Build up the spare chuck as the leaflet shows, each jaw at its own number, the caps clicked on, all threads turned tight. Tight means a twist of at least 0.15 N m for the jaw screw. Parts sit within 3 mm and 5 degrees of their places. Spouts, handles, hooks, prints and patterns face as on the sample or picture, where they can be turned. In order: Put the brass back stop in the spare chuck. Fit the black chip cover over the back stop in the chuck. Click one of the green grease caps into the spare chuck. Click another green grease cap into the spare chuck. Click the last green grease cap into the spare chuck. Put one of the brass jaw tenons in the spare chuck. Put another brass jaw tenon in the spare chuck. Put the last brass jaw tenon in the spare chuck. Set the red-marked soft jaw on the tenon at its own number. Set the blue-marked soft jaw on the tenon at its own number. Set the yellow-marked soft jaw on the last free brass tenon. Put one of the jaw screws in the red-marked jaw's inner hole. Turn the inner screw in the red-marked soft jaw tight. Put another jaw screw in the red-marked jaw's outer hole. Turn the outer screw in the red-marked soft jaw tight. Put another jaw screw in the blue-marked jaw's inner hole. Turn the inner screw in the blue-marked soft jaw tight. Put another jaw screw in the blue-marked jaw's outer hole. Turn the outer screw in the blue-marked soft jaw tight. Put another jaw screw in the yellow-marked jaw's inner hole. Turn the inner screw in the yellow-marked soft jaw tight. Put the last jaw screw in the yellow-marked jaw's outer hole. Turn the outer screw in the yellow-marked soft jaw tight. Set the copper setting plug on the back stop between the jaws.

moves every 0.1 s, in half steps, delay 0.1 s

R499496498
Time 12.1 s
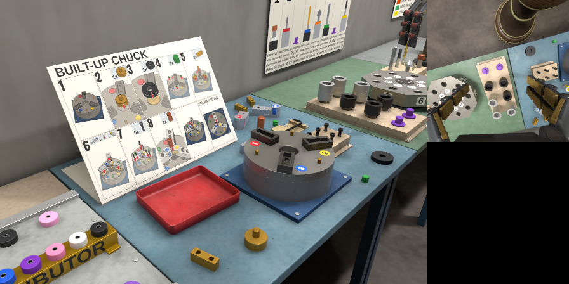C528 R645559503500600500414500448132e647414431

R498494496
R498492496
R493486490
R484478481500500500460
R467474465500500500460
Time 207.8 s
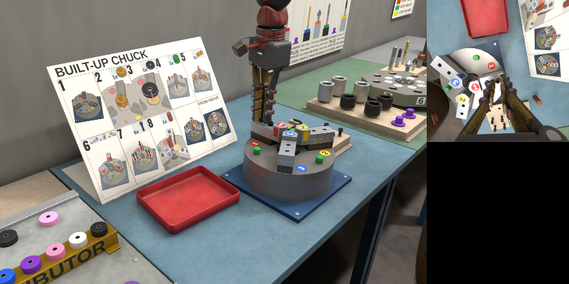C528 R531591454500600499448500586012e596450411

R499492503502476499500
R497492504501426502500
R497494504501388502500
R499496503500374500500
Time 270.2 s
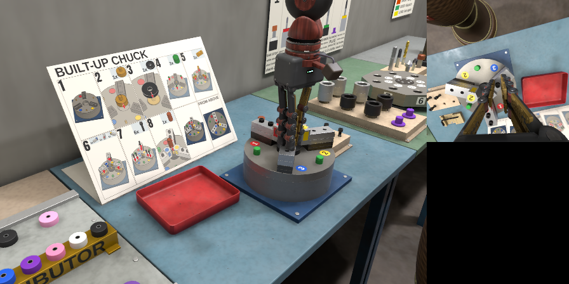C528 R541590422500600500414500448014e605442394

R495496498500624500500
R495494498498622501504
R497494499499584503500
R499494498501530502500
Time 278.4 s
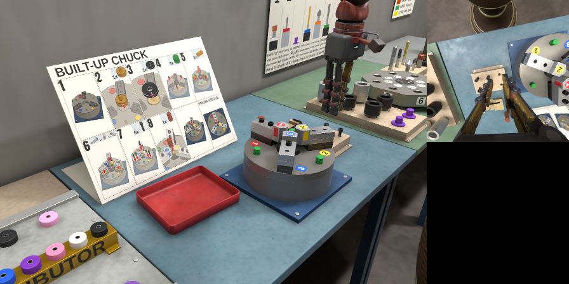C528 R580592468499600499420499440024e621443414

R519558517502486499500
R511542508502492499500
R504524503
R502512499
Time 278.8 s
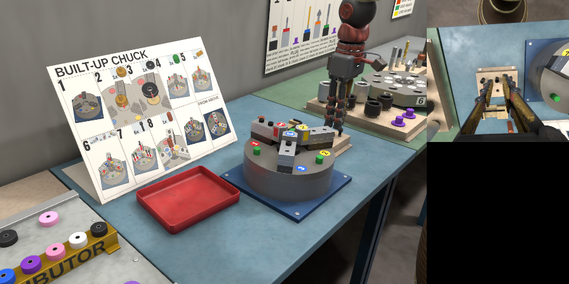C528 R584604474500600499427499431024e618449423

hold
hold
hold
hold
hold
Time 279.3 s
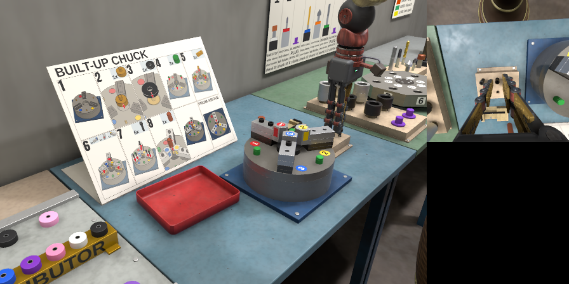C528 R584606474500600500428500431024e617450424

hold
hold
R504500498
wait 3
R503500501
R504506500
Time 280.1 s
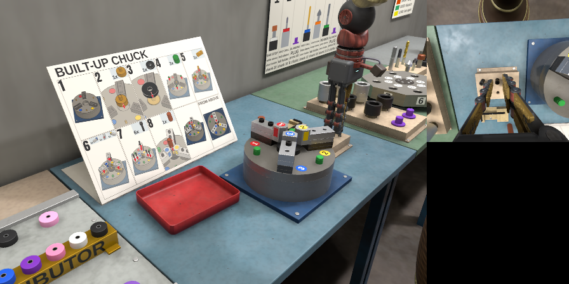C528 R584606473500600500428500431024e617451424

R506516499
R504524500503500501500
R504522500
R502512499
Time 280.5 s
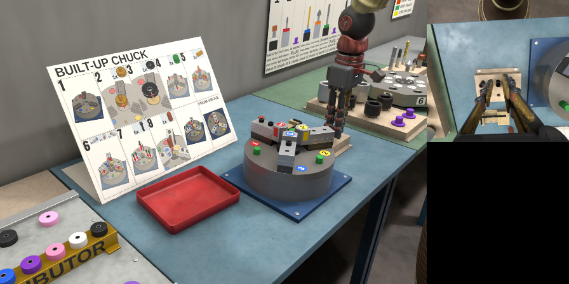C528 R585610474500600500428500431024e616452426

R502502499500500500500
hold
hold
R503498501500500500476
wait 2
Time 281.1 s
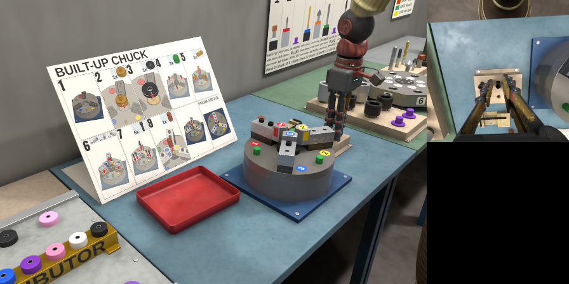C528 R585612474500600500428500431024e615454427

R502496499
hold
hold
hold
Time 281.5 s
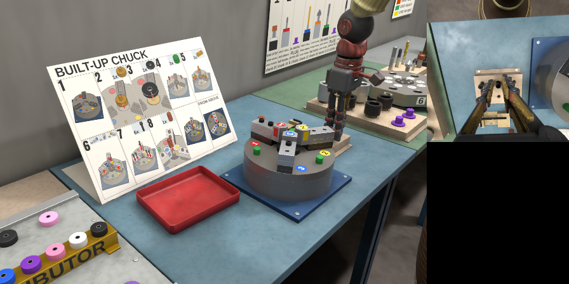C528 R585612474500600500428500431018e615454427

hold
hold
hold
hold
